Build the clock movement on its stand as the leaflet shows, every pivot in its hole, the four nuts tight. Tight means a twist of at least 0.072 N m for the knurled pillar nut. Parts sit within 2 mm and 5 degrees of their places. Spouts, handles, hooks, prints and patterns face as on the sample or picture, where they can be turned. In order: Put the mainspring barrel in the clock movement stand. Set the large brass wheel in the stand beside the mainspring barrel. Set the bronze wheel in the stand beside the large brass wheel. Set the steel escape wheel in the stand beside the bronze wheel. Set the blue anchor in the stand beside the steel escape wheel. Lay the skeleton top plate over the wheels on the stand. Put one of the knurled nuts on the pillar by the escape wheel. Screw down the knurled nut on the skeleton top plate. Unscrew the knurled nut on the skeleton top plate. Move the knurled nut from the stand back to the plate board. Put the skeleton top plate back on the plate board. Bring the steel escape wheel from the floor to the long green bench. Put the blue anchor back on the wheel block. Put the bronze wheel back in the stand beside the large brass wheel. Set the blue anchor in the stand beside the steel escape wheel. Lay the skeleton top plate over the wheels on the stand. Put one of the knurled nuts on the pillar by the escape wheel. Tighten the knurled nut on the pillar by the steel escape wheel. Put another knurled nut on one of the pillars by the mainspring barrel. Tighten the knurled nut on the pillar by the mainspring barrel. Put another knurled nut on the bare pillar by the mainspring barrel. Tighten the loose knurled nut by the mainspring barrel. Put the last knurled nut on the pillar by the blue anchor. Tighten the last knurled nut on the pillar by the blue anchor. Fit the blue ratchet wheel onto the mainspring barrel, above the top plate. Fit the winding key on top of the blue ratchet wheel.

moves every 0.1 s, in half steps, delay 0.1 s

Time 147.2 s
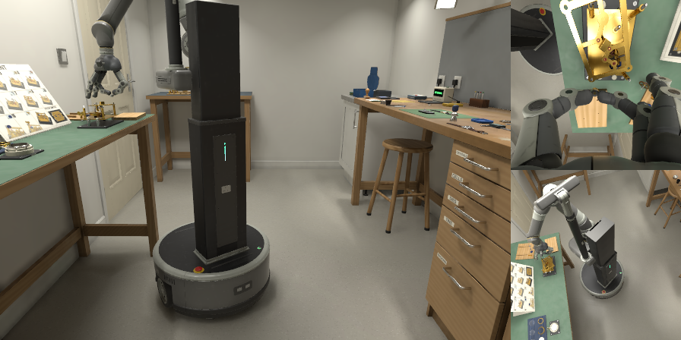C517 R331525647499600500400499510007t500482658i530595676m500513661r470595676e398383655

R432506580500540500500
R426512588500544500500
R424516591500546500500
R424520594501546501500
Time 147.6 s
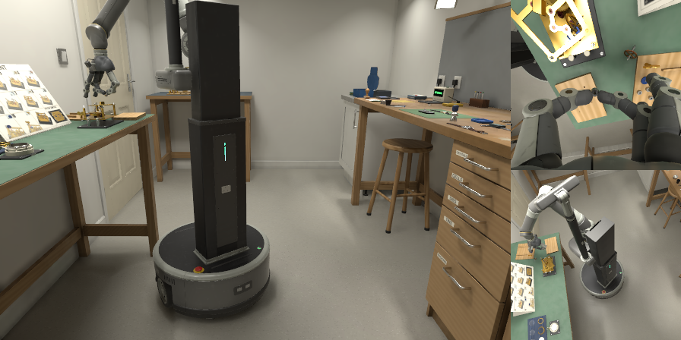C517 R315527665500600499409501541007t500482658i530595676m500513661r470595676e387390662

R424524591501546501500
R425528589501546501500
R428532587501544501500
R434534581501540501500
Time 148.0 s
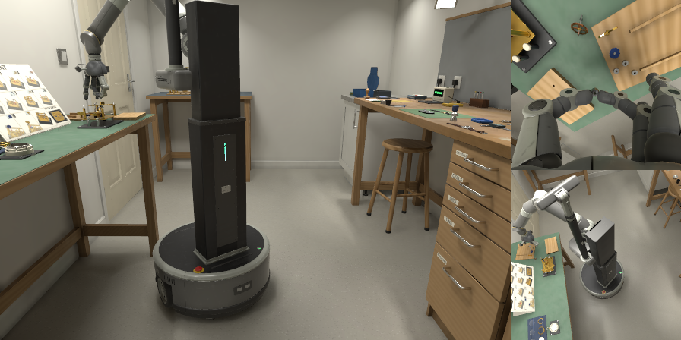C517 R299533685501600500429501570007t500482658i530595676m500513661r470595676e373402669

R447534563501532501500
R461532543501522501500
R480528522503512503500
R496524507
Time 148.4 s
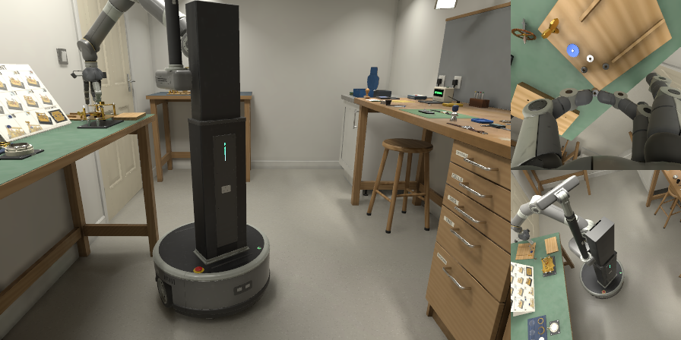C517 R290541696501600500443500582007t500482658i530595676m500513661r470595676e365412673

R501514499
hold
hold
hold
hold
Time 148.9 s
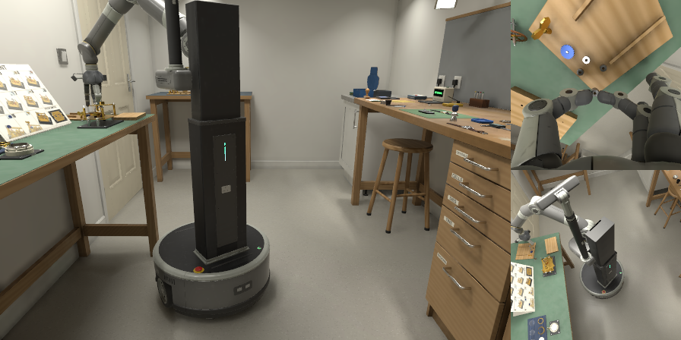C517 R290542696500600501443499582007t500482658i530595676m500513661r470595676e365412673

hold
hold
R501498499
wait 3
R500516500503500503500
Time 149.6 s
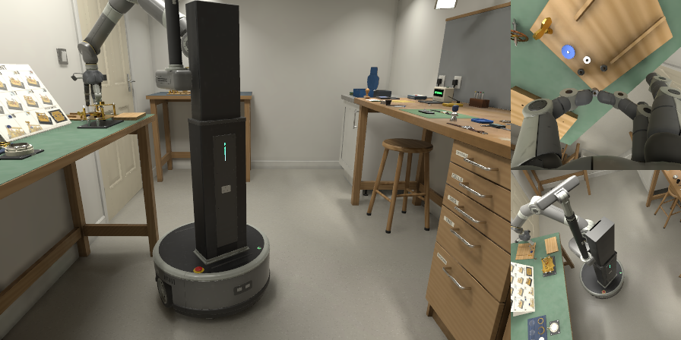C517 R290542696500600501443499582007t500482658i530595676m500513661r470595676e365412673

R501532499506500506500
R501542499
R501542499503500503500
R501534501
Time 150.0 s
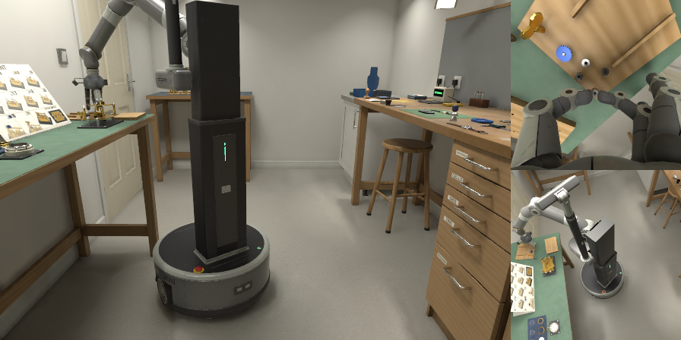C517 R290551695497600504443495582007t500482658i530595676m500513661r470595676e362415672

R500522500
R500510500500500500500t500508496m500484490
hold
hold
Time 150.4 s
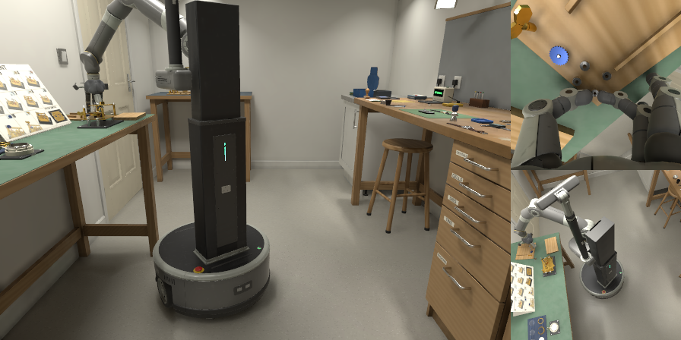C517 R290553695497600504443495582007t500482658i530595676m500512661r470595676e361416672

hold
hold
R501504501
hold
hold
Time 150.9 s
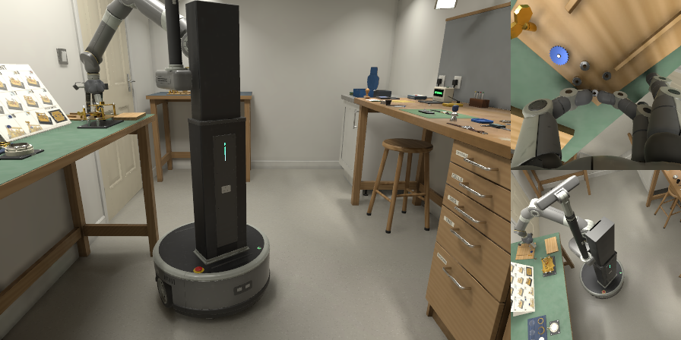C517 R290553695497600504443495582007t500482659i530595676m500512661r470595676e361416672

R500500500
hold
hold
hold
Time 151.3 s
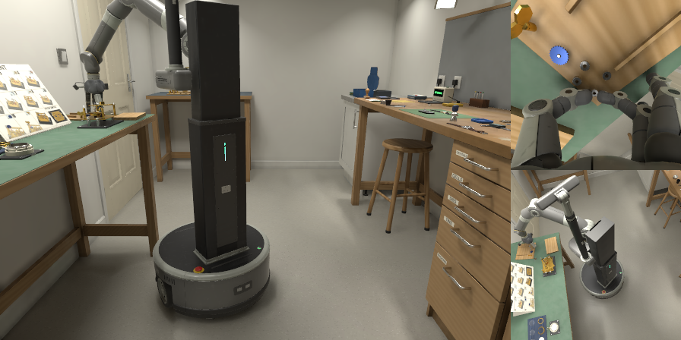C517 R290553695497600504443495582007t500482659i530595676m500512661r470595676e361416672

Rt500505497m500491495
Rt500501499m500498499
Rt500499500m500501500
Rt500497500m500503500
